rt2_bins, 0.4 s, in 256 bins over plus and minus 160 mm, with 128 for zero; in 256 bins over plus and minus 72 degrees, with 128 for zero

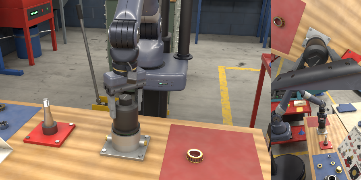R 545 17 129, -1 0 -100, 68 -74 0, 73. Base. Camera 1257 191 540, -89 -18 -43, -20 98 0

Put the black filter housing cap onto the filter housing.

0 129 128 128 129 127 42 109 128 128 128
